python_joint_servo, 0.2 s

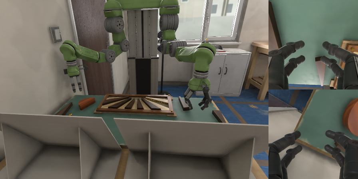R joints 31 -22 81 56 115 154 53, 420 -397 94, 0 0 -100, 85 52 0, 51, tips 19 -34 146, 18 34 146, -18 34 147, -18 -34 147. L joints 13 13 69 19 135 127 -146, 582 313 84, -1 -1 -100, 5 -100 1, 37, tips 18 27 146, 18 -26 147, -18 -26 146, -18 25 146. Torso joints 695. Base. Camera 1261 111 472, -90 -14 -41, -13 99 -4
right.servo_j([0.535, -0.379, 1.407, 0.982, 2.014, 2.681, 0.924])
right.gripper.move(0.051)
right.move_thumb(0.019, -0.034, 0.146)
right.move_index(0.018, 0.034, 0.146)
right.move_middle(-0.018, 0.034, 0.147)
right.move_ring(-0.018, -0.034, 0.147)
left.servo_j([0.231, 0.227, 1.212, 0.331, 2.360, 2.221, -2.542])
left.gripper.move(0.037)
left.move_thumb(0.018, 0.027, 0.146)
left.move_index(0.018, -0.026, 0.147)
left.move_middle(-0.018, -0.026, 0.146)
left.move_ring(-0.018, 0.025, 0.146)
torso.move(0.695)
base.move(0.000, 0.000, 0.000)

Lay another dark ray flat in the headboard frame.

right.servo_j([0.534, -0.379, 1.407, 0.981, 2.013, 2.681, 0.925])
right.move_index(0.018, 0.033, 0.146)
left.servo_j([0.335, 0.376, 1.081, 0.280, 2.400, 2.152, -2.630])
left.move_index(0.018, -0.026, 0.146)
left.move_ring(-0.018, 0.026, 0.146)
